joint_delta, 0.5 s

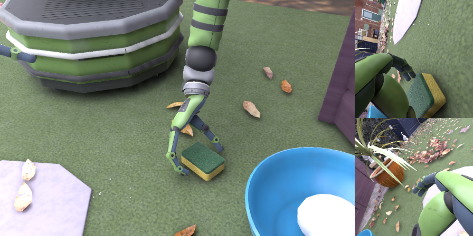R joints 17 73 -2 110 -23 -69 58, 656 -154 306, 53 74 -41, 79 -61 -8, 118, tips 15 -28 141, 23 110 144, 6 110 144. L joints 19 100 -5 71 -34 -40 -65, 664 211 27, 54 27 -80, -45 89 0, 105, tips 15 19 143, 23 -101 144, 7 -101 144. Torso joints 89. Camera 1163 49 559, -77 16 -61, 22 97 -3

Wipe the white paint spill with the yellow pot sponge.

L481429503605537474468501t500501500i500499500m500500500
